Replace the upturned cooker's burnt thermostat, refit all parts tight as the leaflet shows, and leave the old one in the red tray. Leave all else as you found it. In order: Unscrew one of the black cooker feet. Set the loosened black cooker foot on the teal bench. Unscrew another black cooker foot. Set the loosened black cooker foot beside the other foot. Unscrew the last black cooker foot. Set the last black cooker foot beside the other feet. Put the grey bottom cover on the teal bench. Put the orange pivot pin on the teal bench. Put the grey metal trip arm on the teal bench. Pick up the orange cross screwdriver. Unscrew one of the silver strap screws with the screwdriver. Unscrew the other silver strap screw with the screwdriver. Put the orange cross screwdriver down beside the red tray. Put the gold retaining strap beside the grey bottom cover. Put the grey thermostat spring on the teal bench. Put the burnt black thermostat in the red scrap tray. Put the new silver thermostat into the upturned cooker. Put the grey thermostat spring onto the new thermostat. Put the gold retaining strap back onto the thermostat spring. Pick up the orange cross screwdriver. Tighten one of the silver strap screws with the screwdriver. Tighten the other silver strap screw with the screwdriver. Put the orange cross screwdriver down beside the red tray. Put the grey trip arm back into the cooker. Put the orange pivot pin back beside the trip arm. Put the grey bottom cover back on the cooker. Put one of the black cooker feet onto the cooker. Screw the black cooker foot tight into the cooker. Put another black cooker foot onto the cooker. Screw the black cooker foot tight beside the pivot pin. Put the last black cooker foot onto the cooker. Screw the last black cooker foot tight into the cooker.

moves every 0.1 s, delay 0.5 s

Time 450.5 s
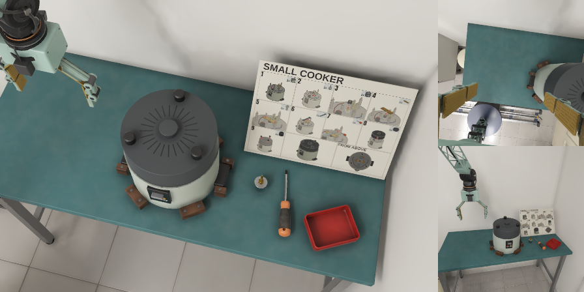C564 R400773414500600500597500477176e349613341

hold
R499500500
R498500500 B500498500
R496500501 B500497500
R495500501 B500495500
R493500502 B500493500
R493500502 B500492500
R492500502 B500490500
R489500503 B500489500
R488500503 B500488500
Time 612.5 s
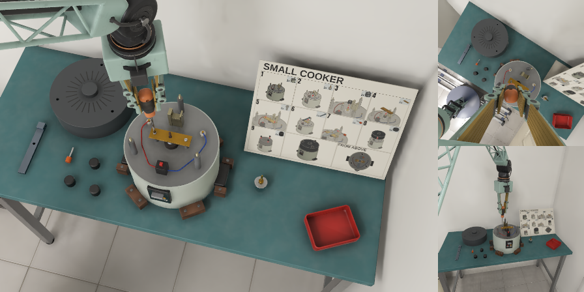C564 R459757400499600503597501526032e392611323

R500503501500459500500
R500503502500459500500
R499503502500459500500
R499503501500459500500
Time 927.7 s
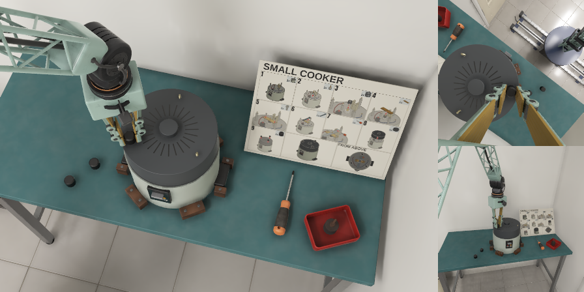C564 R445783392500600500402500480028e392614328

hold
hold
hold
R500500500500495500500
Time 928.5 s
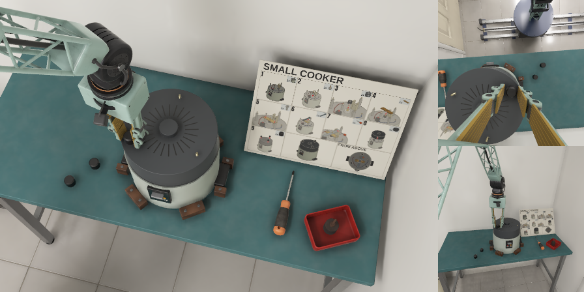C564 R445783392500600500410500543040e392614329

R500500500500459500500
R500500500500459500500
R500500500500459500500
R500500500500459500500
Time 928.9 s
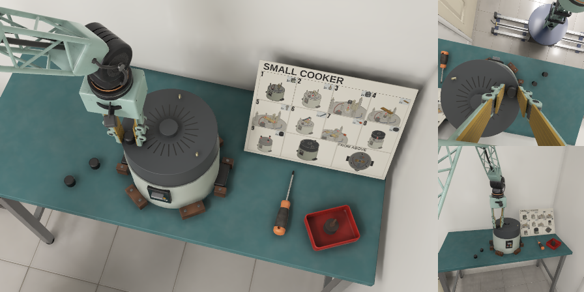C564 R445783392500600500400500508040e392614329

R500500500500459500500
R500500500500459500500
R500500500500459500500
R500500500500459500500
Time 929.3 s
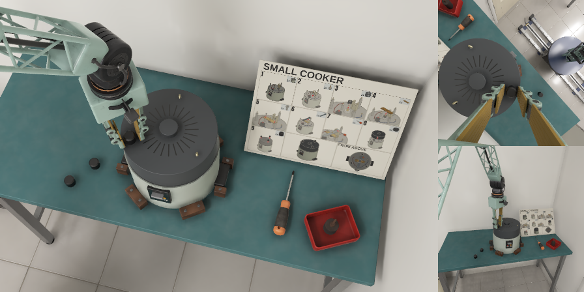C564 R445783392500600500414500449040e392614329

R500500500500459500500
R500500500500459500500
R500500500500459500500
R500500500500459500500
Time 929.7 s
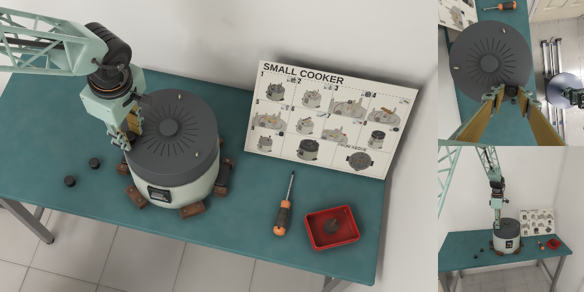C564 R445783392500600500460500409040e392614329

R500500500500459500500
R500500500500459500500
R500500500500459500500
R500500500500459500500
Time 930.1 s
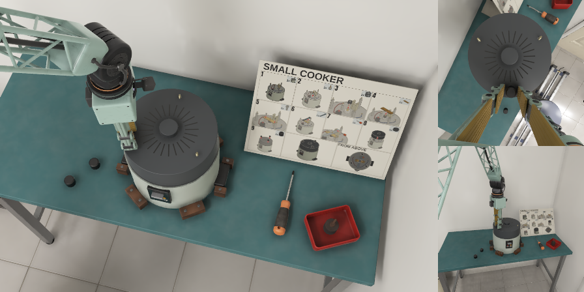C564 R445783392500600500520500402040e392614329

R500500500500459500500
R500500500500458500500
R500500500500459500500
R500500500500459500500
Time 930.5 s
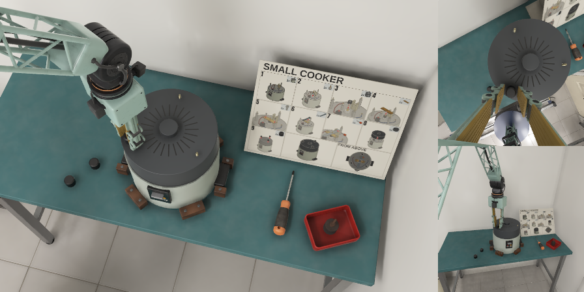C564 R445783392500600500573500432040e392614329

R500500500500459500500
R500500500500459500500
R500500500500459500500
R500500500500459500500
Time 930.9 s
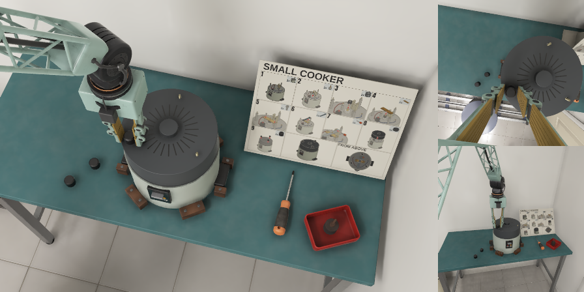C564 R445783392500600500599500487040e392614329

R500500500500459500500
R500500500500468500500
R500500500500484500500
hold
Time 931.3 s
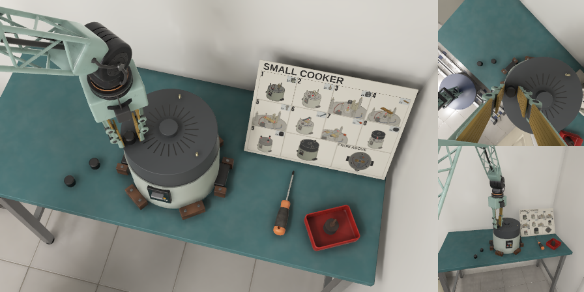C564 R445783392500600500588500547040e392614329

hold
R500500500500501500461
hold
hold
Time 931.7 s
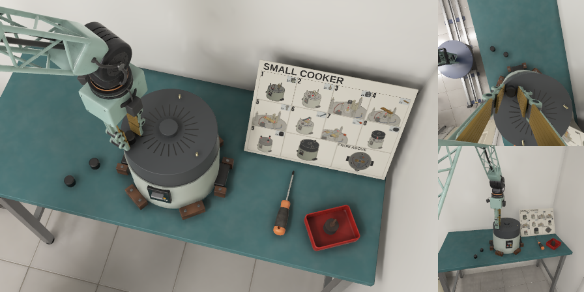C564 R445783392500600500554500584040e392614329

hold
hold
hold
hold
hold
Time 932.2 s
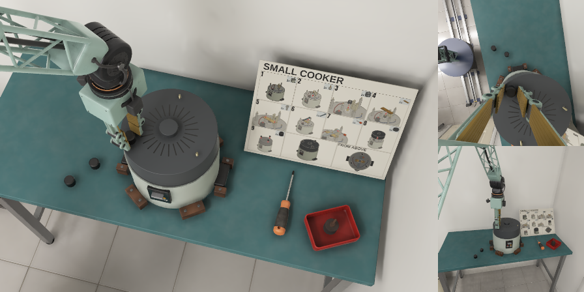C564 R445783392500600500553500585037e392614329

R500500500501517500500
R500500500501534500500
R500500500500541500500
R500500500500541499500
R501500500500541499500
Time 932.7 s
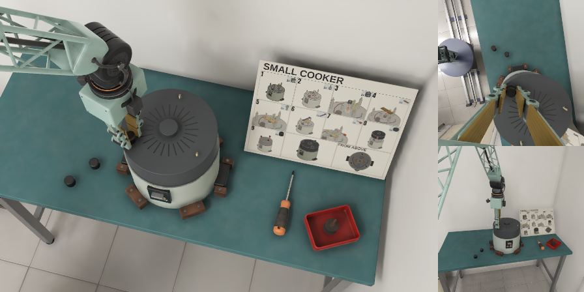C564 R445783391500600500553500585029e392614329

R501500500500542500500
R501499500500542500500
R500499501500541500500
R500499501500541500500
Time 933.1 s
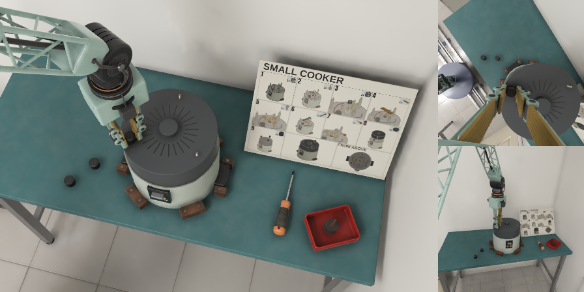C564 R445783391500600500586500551029e392614329

R501499500500541500500
R501499500500541500500
R501499500500541500500
R501499501500541500500
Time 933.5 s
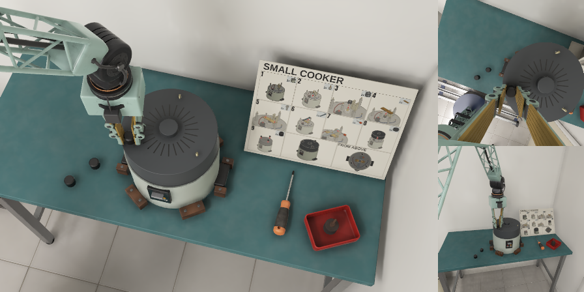C564 R445783391500600500600500491029e392614329

R501499500500541500500
R501499500500541500500
R501499500500541500500
R501499500500541500500
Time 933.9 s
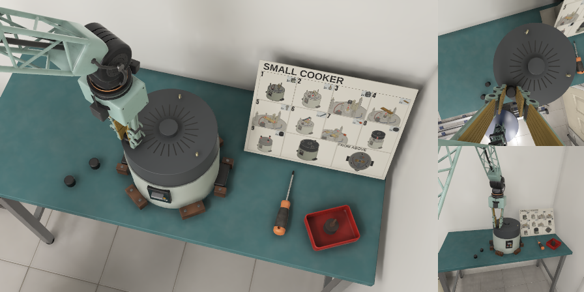C564 R445783391500600500576500435029e392614329

R501499500500542500500
R501499500500541500500
R501499500500541500500
R501499500500541500500
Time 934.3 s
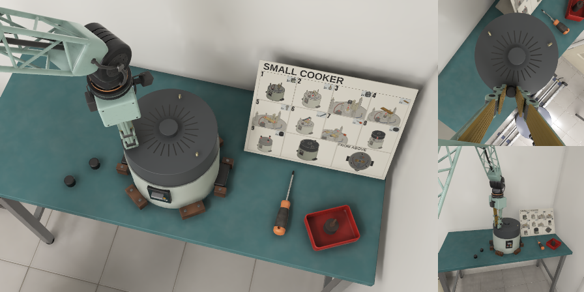C564 R445783391500600500525500403029e392614328

R501499500500541500500
R501499500500541500500
R501499500500541500500
R501499500500541500500
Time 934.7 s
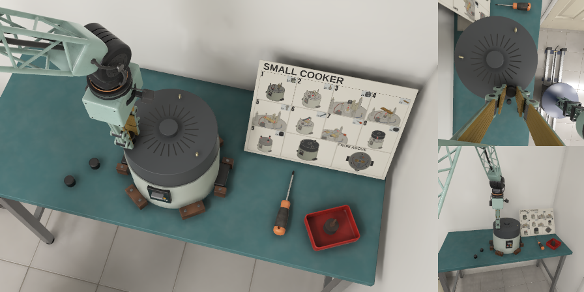C564 R445783392500600500464500407029e392614328

R501499500500541500500
R501499500500541500500
R501499500500541500500
R501499500500541500500
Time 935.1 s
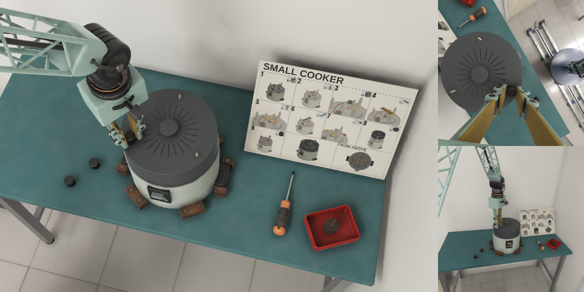C564 R445783392500600500416500445029e392614328

R501499500500535501510
R501499500500520501500
hold
hold
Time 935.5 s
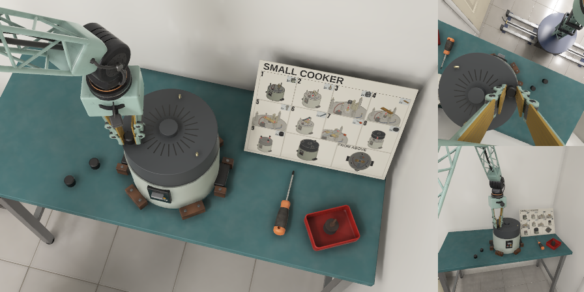C564 R445783392500600500400500504029e392614329

R500500500500493500500
R500500500500477500500
R499500500500464500500
R500500500500459500500
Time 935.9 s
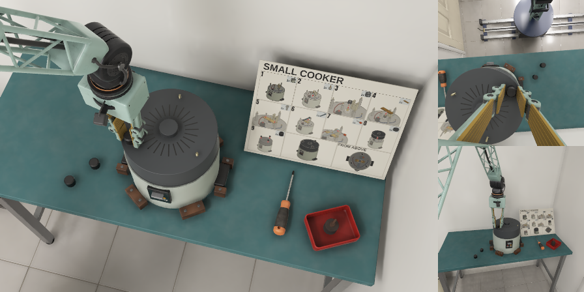C564 R445783392500600500410500543039e392614329

R500500500500458500500
R500500500500459500500
R500500500500459500500
R500500500500459500500
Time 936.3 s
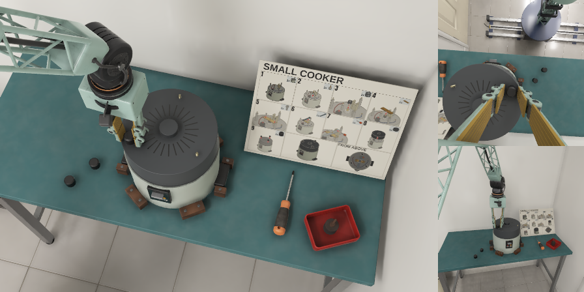C564 R445783392500600500402500522039e392614329

R500500500500459500500
R500500500500459500500
R500500500500459500500
R500500500500459500500
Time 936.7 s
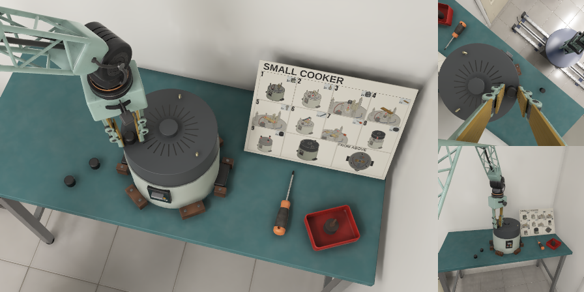C564 R445783392500600500408500462039e392614329

R500500500500459500500
R500500500500458500500
R500500500500459500500
R500500500500459500500
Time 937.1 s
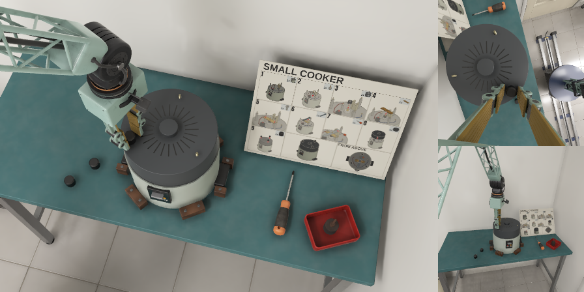C564 R445783392500600500447500415039e392614329

R500500500500459500500
R500500500500459500500
R500500500500459500500
R500500500500459500500
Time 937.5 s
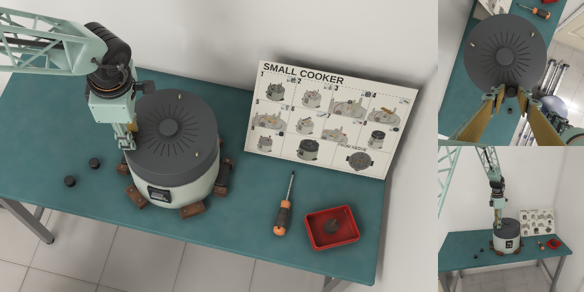C564 R445783392500600500507500400039e392614329

R500500500500459500500
R500500500500459500500
R500500500500459500500
R500500500500459500500
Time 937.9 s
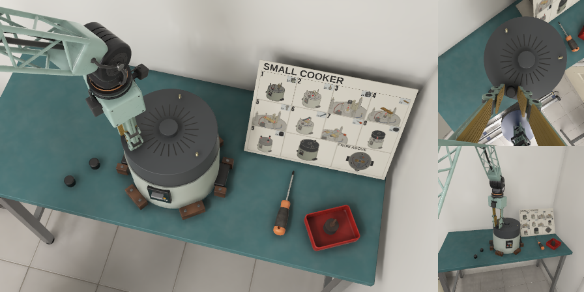C564 R445783392500600500563500422039e392614329

R500500500500459500500
R500500500500459500500
R500500500500459500500
R500500500500459500500
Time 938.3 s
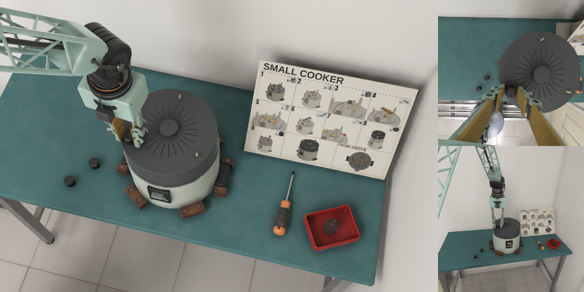C564 R445783392500600500596500473039e392614328

R500500500500459500500
R500500500500459500500
R500500500500469500500
R500500500500486500500
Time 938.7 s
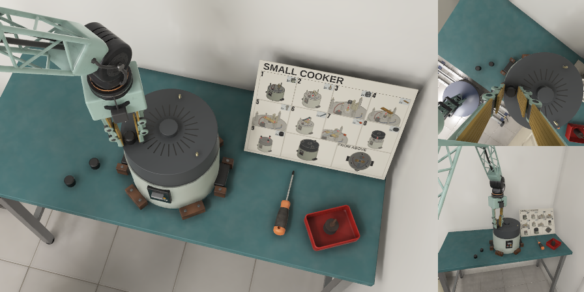C564 R445783392500600500594500534039e392614328

hold
R500500500500500500461
hold
hold
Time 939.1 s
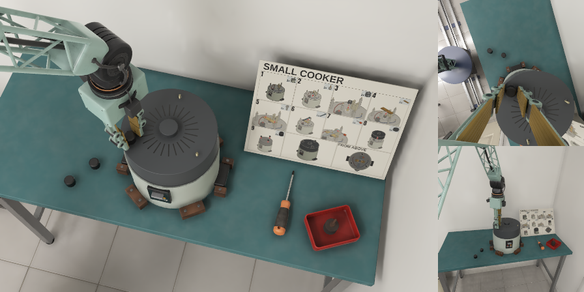C564 R445783392500600500558500581039e392614329

hold
hold
R500500500500511499500
R500500500500528499500
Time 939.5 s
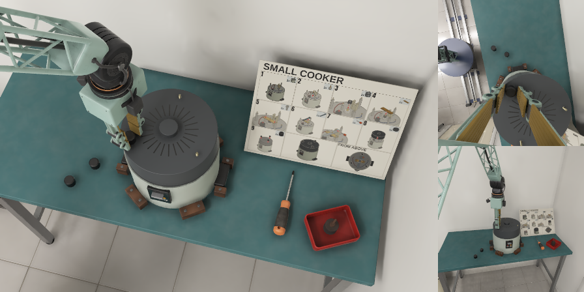C564 R445783392500600500553500585034e392614329

R500500500501539500500
R501500500501541500500
R501500500501541500500
R501500500500541500500
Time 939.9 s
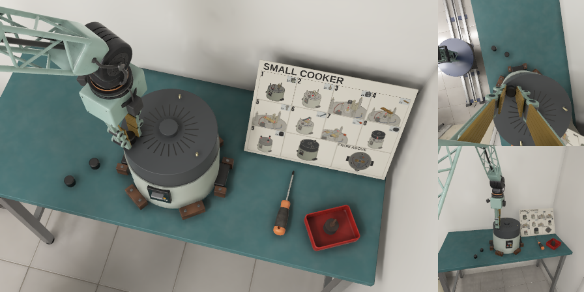C564 R445783391500600500554500584029e392614329

R501500500500541500500
R500500501500541500500
R500500501500541500500
R501500500500541500500
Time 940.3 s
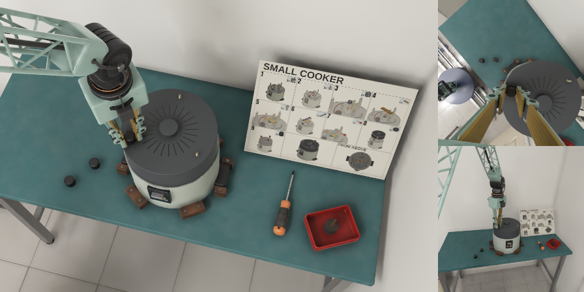C564 R445783391500600500591500542029e392614328

R501500500500541500500
R501500500500541500500
R501500500500541500500
R501500500500541500500
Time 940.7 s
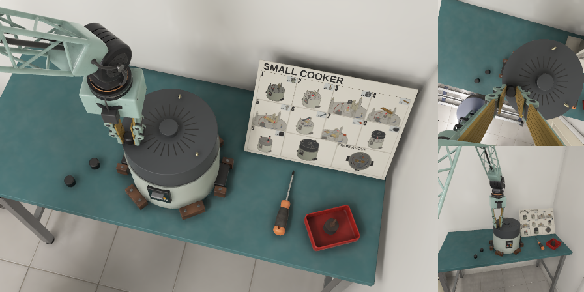C564 R445783391500600500598500482029e392614328

R501500500500542500500
R501499500500542500500
R501499500500541500500
R501499500500541500500
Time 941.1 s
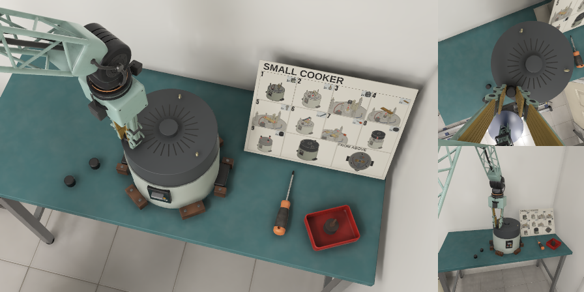C564 R445783391500600500570500429029e392614328

R501499500500541500500
R501499500500541500500
R501499500500541500500
R501499500500541500500
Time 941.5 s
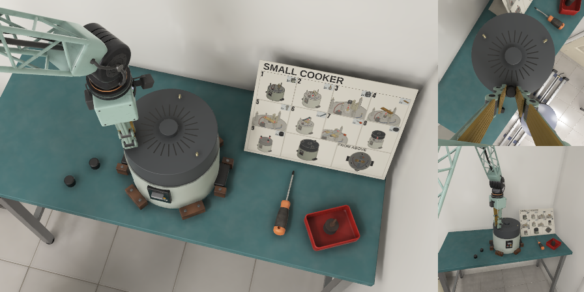C564 R445783391500600500515500401029e392614328

R501499500500541501500
R501499500500541501500
R501499500500542500500
R501499500500541500500
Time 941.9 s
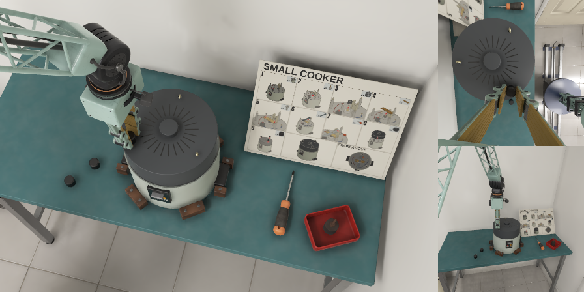C564 R445783392500600500455500411029e392614328

R501499500500541500500
R501499500500541500500
R501499500500541500500
R501499500500539500510
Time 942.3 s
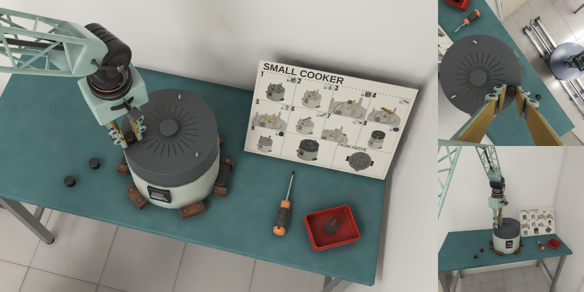C564 R445783392500600501412500453029e392614328

R501499500500526500500
R501499500500510500500
hold
hold
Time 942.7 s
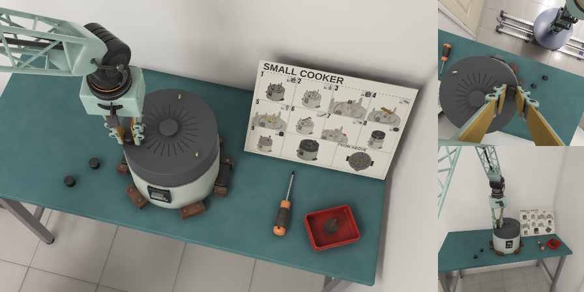C564 R445783392500600500401500513029e392614329

hold
R499500500500483500500
R499500500500466500500
R500500500500459500500
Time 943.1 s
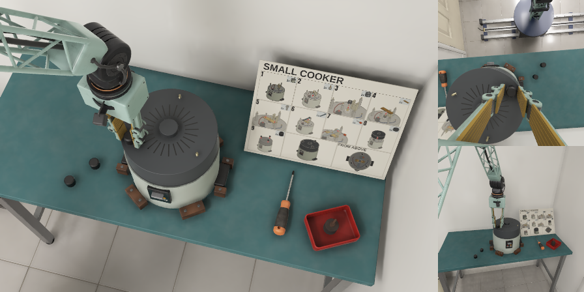C564 R445783391500600500410500543039e392614328

R500500500500459500500
R500500500500459500500
R500500500500459500500
R500500500500459500500
R500500500500460500500
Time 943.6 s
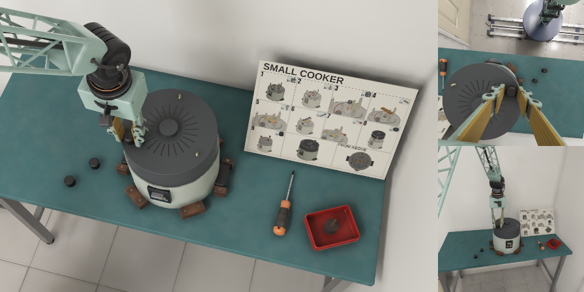C564 R445783392500600500402500520039e392614328

R500500500500460500500
R500500500500460500500
R500500500500459500500
R500500500500459500500
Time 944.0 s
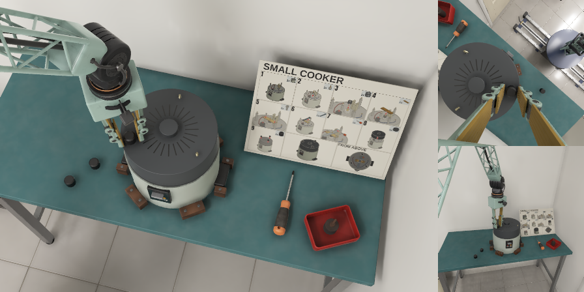C564 R445783392500600500409500459039e392614328

R500500500500460500500
R500500500500460500500
R500500500500459500500
R500500500500459499500
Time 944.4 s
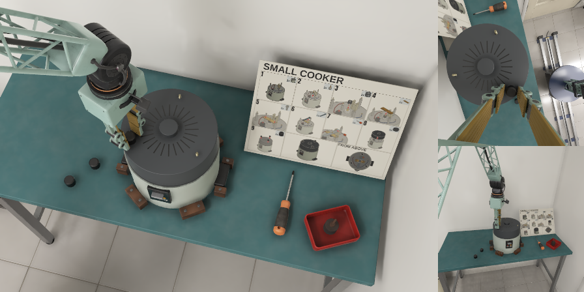C564 R445783392500600501448500415039e392614328

R500500500500460499500
R500500500500460500500
R501501500499460500500
R500501500500459500500
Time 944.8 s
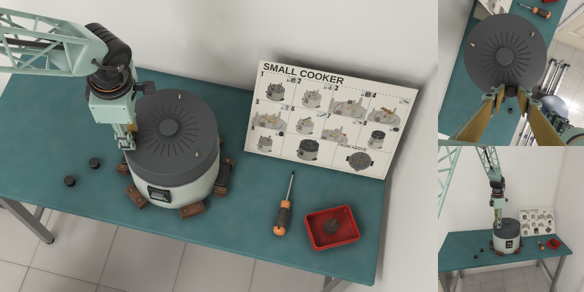C564 R445783392500600501506501400039e392614328

R499500500500459500500
R500499499500460500500
R500500500500460500500
R500500500500459500500
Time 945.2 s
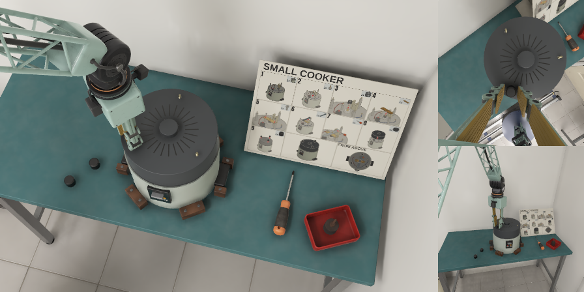C564 R445783392500600501562500422039e392614328

R500500500500459500500
R500500500500460500500
R500500500500460500500
R500500500500460500500
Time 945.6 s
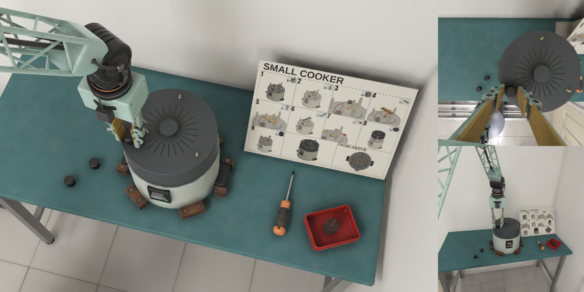C564 R445783391500600500596500471039e392614328

R500500500500459499500
R500500500500459499500
R500500500500459500500
R501500500500460500500
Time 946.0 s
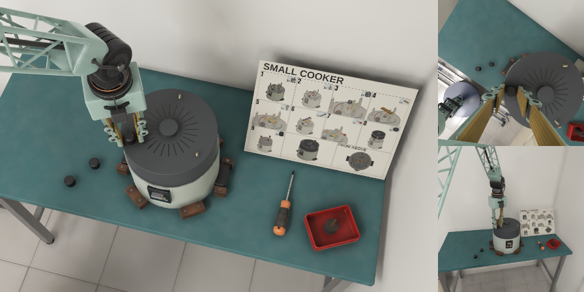C564 R445783391500600500595500532039e392614328

R501500500500460500500
R500500500500464500500
R500500500500479500500
hold
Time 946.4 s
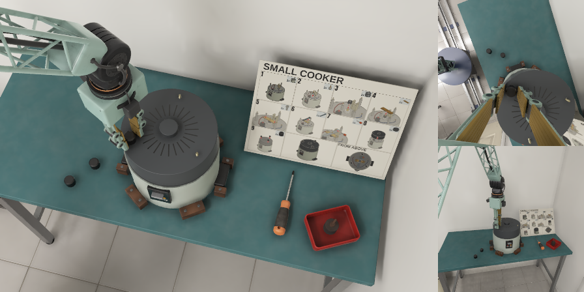C564 R445783391500600500560500580039e392614329

hold
R500500500500501500461
hold
hold
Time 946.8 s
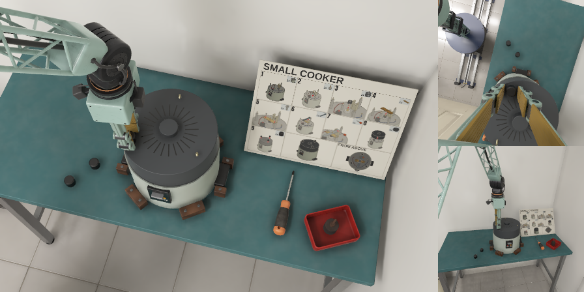C564 R445783391500600500505500600039e392614328

hold
hold
hold
R500500500500505500500
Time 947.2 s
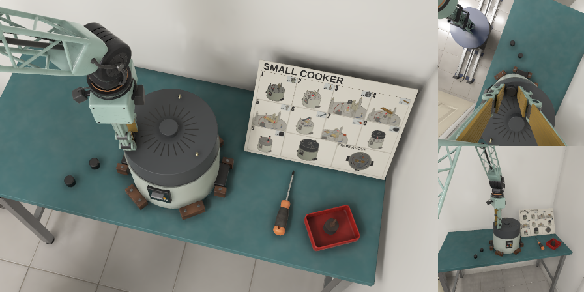C564 R445783391500600500500500600039e392614328

R500500500500521500500
R500500500500535500500
R500500500500541500500
R500500500500541500500
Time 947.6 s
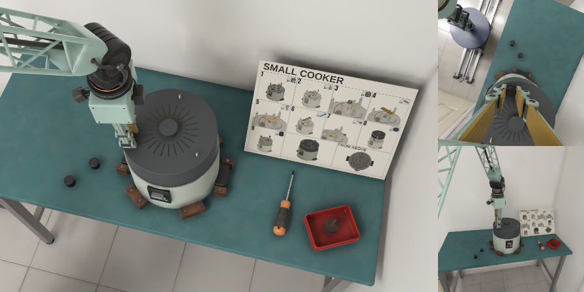C564 R445783391500600500500500600028e392614328

R500500501500541500500
R500500501500541500500
R500500501500541500500
R500500501500541500500
